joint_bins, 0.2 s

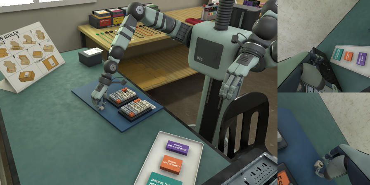R joints 124 22 14 91 7 1 -31, 608 -240 24, 0 -1 -100, 98 19 -1, 7, tips 12 24 105, 13 51 105, 6 36 60, -8 34 54. L joints 168 52 49 115 74 -19 -33, 440 280 309, 0 0 -100, -100 0 0, 81, tips 13 10 103, 18 -89 104, 3 -89 105, -11 -90 102. Torso joints 593. Base. Camera 1069 532 686, -57 -62 -55, -74 67 2

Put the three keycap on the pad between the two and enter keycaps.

143 133 123 137 121 118 114 0 128 129 128 128 128 128 128 128 127 128 128 127 128 128 128 128 128 128 128 255 128 128 128 128 128 128 128 128 128 128 128 128 128 128 128 128
